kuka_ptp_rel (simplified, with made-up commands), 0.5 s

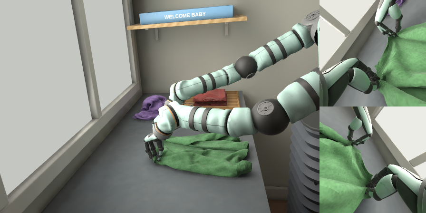R joints 67 11 -40 36 65 -48 3, 674 -28 804, 6 4 -100, 82 57 7, 0, tips 12 27 104, 17 37 103, 6 38 104. L joints 59 23 -37 51 62 -58 17, 667 130 802, 0 0 -100, -91 43 0, 0, tips 13 -26 104, 18 -38 104, 5 -39 105. Torso joints 251. Base. Camera 438 987 1290, 21 -92 -32, -98 -19 -9

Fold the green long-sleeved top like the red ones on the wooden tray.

R: PTP_REL {A1 0.36, A2 -0.34, A3 0.14, A4 -1.07, A5 0.35, A6 0.37, A7 -0.83}
L: PTP_REL {A1 0.25, A2 -0.30, A3 0.01, A4 -0.99, A5 0.11, A6 0.52, A7 -0.72}
L: GRIP(0.0)
